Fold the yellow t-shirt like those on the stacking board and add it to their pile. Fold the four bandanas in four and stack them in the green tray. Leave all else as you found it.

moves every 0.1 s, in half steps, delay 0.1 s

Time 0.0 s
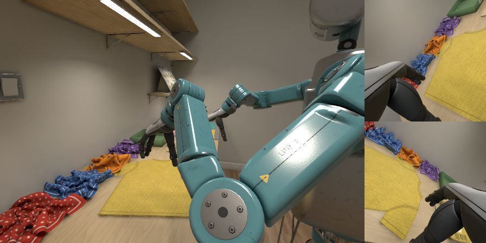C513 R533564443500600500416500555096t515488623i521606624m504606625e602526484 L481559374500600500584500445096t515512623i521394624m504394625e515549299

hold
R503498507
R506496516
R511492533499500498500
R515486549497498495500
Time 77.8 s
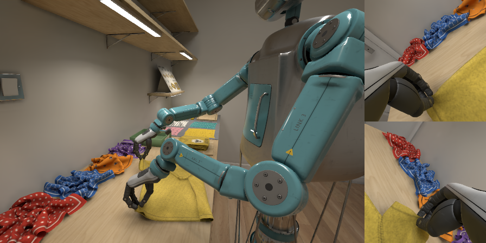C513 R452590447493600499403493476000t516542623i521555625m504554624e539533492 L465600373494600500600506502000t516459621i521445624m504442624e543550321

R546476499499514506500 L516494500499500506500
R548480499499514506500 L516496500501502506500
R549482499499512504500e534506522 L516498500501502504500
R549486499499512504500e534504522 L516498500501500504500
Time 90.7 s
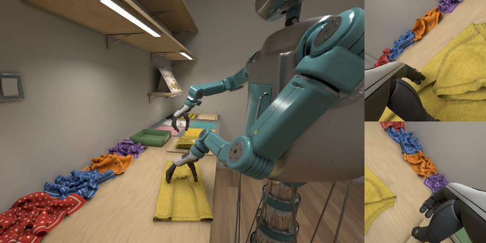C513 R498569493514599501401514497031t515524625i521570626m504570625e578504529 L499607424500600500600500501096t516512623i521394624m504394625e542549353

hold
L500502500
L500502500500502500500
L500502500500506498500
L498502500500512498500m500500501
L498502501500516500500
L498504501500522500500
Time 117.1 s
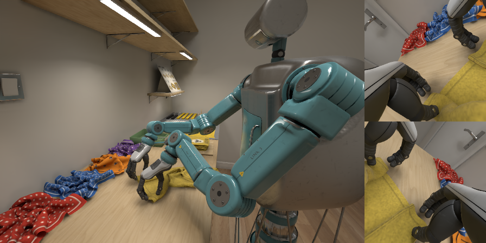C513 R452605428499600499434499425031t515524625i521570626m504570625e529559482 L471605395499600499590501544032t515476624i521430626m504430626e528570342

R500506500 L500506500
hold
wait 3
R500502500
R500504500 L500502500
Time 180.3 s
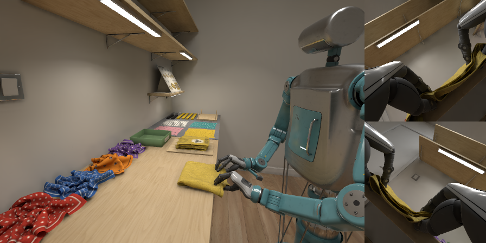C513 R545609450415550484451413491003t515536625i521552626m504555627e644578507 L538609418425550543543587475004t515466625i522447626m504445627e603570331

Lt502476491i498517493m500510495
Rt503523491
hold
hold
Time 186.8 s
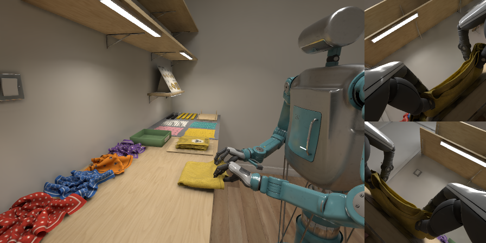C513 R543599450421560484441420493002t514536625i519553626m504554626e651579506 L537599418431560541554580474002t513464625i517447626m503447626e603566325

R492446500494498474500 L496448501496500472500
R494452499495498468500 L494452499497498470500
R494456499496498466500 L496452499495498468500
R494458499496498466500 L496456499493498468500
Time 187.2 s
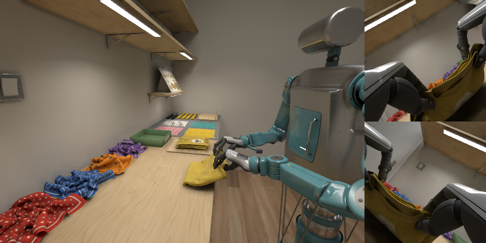C513 R542588451433572480427431496002t514536625i519552626m504554626e644576512 L537588418444572540568568472002t513464625i517447626m503447626e597560321

R494458501496498466500 L496458501496498466500
R494458501496498466500 L496458499496498466500
R494458501496498466500 L496458499496500466500e450452503
R494458499493498468500 L496458499493500468500e451450507
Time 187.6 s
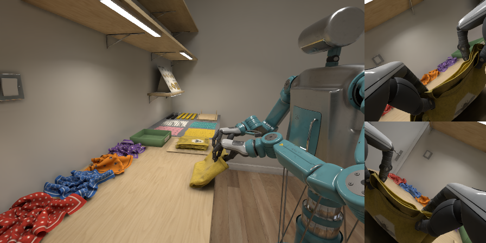C513 R541579450453585477413451496002t514536625i519552626m504554626e629572517 L537579418462585536582549471002t513464625i517448626m503447626e588553321

R494458499493498468500 L496458501493498468500e455452510
R496458501495498468500 L496458501496498466500
R498458501496498466500 L496458499496498466500t504476491
R498456500496498466500 L500458500496498466500
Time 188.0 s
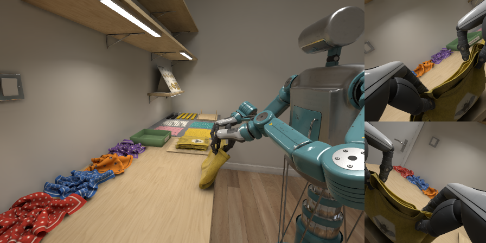C513 R541571450474593473404472496002t514536625i519552626m504554626e616567517 L537570418482593533591528470002t513464625i517448626m503447626e579543322

R502456499496498466500 L504456499496498466500
R507456497495498468500 L509458498496498466500
R512458495497498469500 L513458497495500468500
R516458494498498467500e444460487 L517458496497500469500
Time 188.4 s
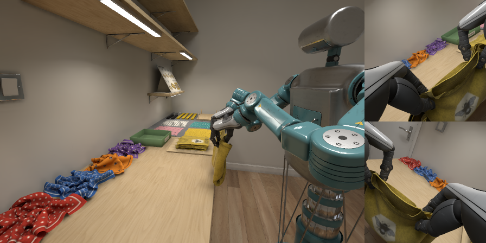C513 R542562450497595470400495495002t514536625i519552626m504554626e603561513 L538562417504595530596504471002t513464625i517448626m503447626e572535325

R518458494496498466500e445450497 L520458492498498467500
R520458494495498468500e452448503 L525458491496498466500
R524458493495498468500e459448500 L529458492496498466500
R527458492497498469500e463450501 L529460492495498468500
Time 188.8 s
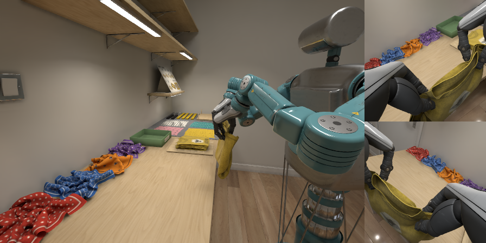C513 R547553448519593468402518494002t514536625i519552626m504554626e592552512 L543553416526592528594482472002t513465625i517448626m503447626e568529328

R524464493497498470500e469452503 L527464492497500470500
R522470495498500475500e476458507 L524470493496500474500
R517478496498500481500e484468506 L517476496496500481500
R511484496499500487500e488476505 L513484497499500487500
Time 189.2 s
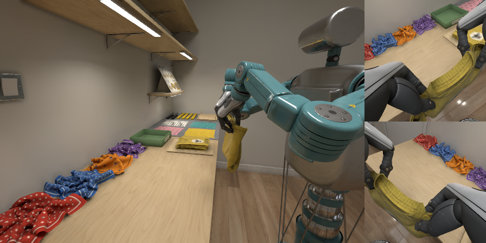C513 R553545447538586466408538492002t514535625i519552626m504553626e585543512 L549545414545586526588461473002t513465625i517448626m503447626e566524330

R504492499 L507492497499500494500
R502498500499500496500
hold
R500500500
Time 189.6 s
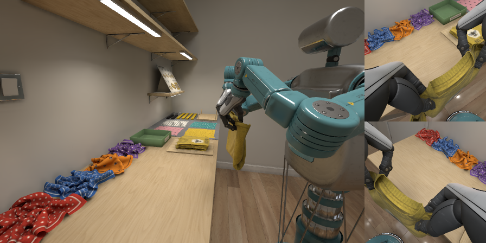C513 R555543447544583466410544492002t514535625i519552626m504553626e584540513 L551543414550583525586456474002t513465625i517448626m503447626e565523331

hold
hold
hold
hold
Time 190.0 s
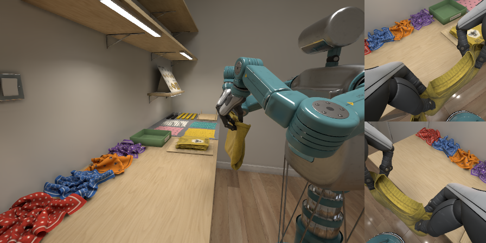C513 R555543446544583465411544492002t514535625i519552626m504553626e584540513 L551543414550583525586456474002t513465625i517448626m503447626e565523331

hold
hold
hold
hold
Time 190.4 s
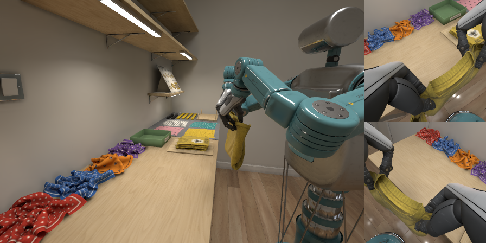C513 R555543446544583465411544492002t514535625i519552626m504553626e584540513 L551543414550583525586456474002t513465625i517448626m503447626e565523331

hold
hold
hold
hold
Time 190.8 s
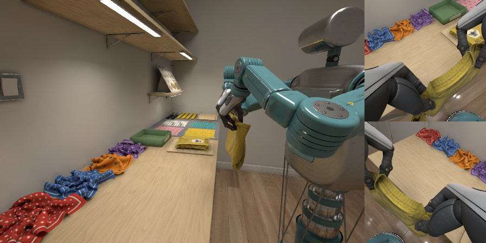C513 R555543446544583465411544492002t514535625i519552626m504553626e584540513 L551543414550583525586456474002t513465625i517448626m503447626e565523331

hold
hold
hold
B500499500
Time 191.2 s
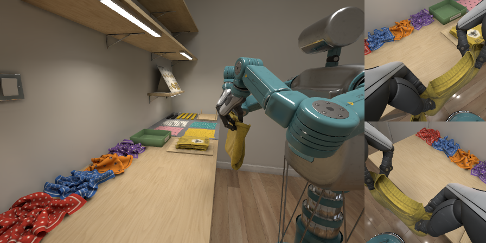C513 R555543446544583465411544492002t514535625i519552626m504553626e584540513 L551543414550583525586456474002t513465625i517448626m503447626e565523331

B502493500
B504484499
B507474499
B509465498
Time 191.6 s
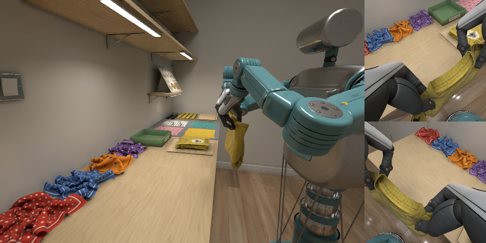C513 R554543451544583466411544492002t514535625i519552626m505553626e583540516 L551543418550583525586456474002t513465625i517448626m503447626e565523334

B511457498
B512451498
B514445498
B515440498
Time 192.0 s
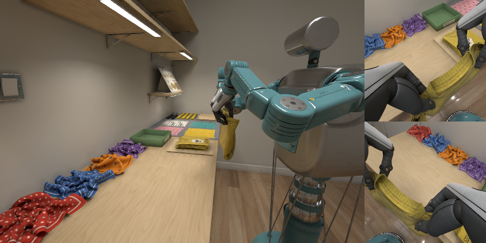C513 R551543472544583465410544493002t514535625i519552626m504553626e581540535 L548543439550583525586456473002t513465625i517448626m503447626e561523353

B516437497
L500500502 B516435497
B516434497
B516435498
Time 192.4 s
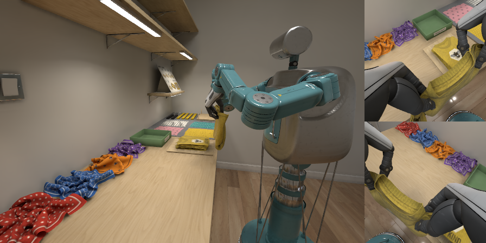C513 R548543501543583465410544493002t514535625i519552626m505553626e578540564 L544543469550583524586456472002t513465625i517448626m503447626e557523382

B516438498
B515442497
B514446497
B512452498
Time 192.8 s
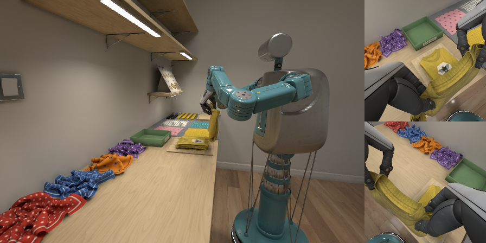C513 R544543530543583464410544494002t514535625i519552626m504553626e576540592 L540543498550583524585456472002t513465625i517448626m503447626e553523411

B510459499
B508467499
B506476499
B504485499
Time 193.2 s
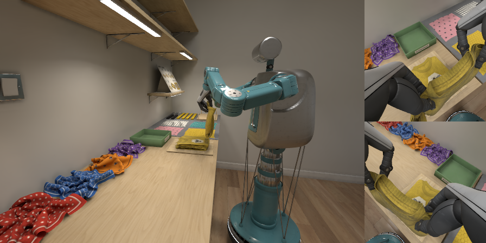C513 R543543548543583464410544494002t514535625i519552626m505553626e574540612 L538543516551583523585456471002t513465625i517448626m503447626e550523430

hold
hold
hold
hold
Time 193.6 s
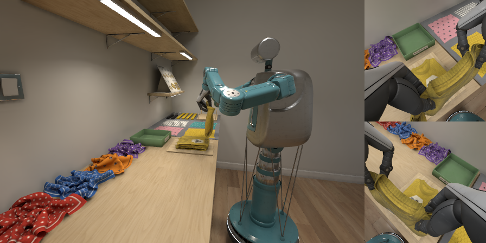C513 R542543550543583464410544495002t514535625i519552626m505553626e573540616 L538543518551583523585456471002t513465625i517448626m503447626e549523435

hold
hold
hold
R502504499 L502504499
R504510499e504496511 L504510499
